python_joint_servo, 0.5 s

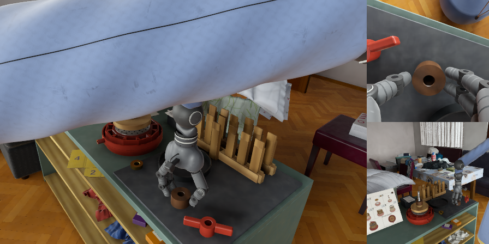R joints 112 36 -126 123 -62 3 65, 626 -178 43, -1 0 -100, -29 96 0, 59, tips 0 -42 176, 15 40 178, -15 40 178. Torso joints 602. Base. Camera 229 -636 600, 57 68 -47, 78 -62 6
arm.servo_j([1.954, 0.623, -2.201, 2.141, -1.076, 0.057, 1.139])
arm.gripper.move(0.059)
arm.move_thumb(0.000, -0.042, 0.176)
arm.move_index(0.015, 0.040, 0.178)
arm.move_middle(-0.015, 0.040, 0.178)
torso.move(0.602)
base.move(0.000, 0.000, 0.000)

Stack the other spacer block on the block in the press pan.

arm.servo_j([1.959, 0.620, -2.213, 2.144, -1.065, 0.054, 1.140])
arm.gripper.move(0.035)
arm.move_thumb(0.000, -0.026, 0.174)
arm.move_index(0.015, 0.029, 0.176)
arm.move_middle(-0.015, 0.029, 0.176)
